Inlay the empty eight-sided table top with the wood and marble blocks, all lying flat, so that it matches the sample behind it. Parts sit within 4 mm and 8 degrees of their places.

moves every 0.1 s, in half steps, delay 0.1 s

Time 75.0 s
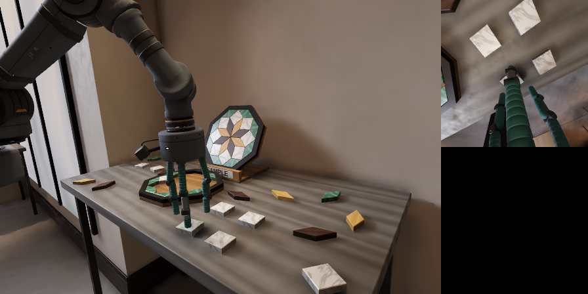C512 R478572386501600500586500449072e438454383

R498530505
R501522502
hold
R499502498
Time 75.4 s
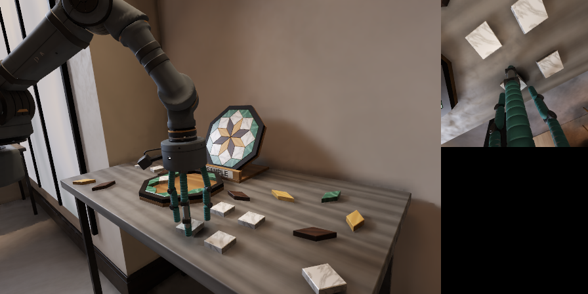C512 R477577386499600500586501449072e441457384

hold
hold
R500502500500500500483
hold
hold
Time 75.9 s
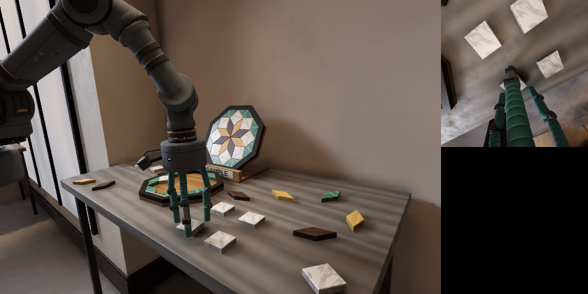C512 R477577386499600500586501449069e441457384

hold
hold
hold
hold
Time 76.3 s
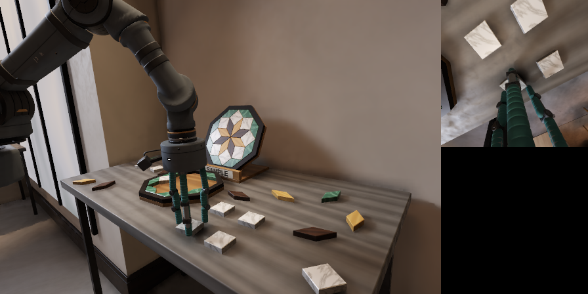C512 R477577386499600500586500449058e441457384

R501486506
R502472513500502500500
R502462532
R501462553500504500500
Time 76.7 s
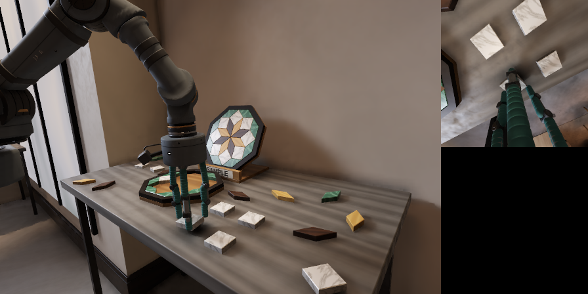C512 R478572389499600500585501448058e439454386

R497468572499504498500
R492478584500504500500
R487484588500504500500
R485488589500506500500
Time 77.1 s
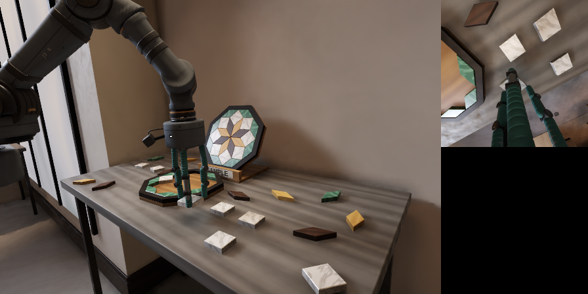C512 R476567407500600500583500445058e436451397

R479494590e488500553
R476498587502504499500
R474500579503504501500
R472502571503504501500
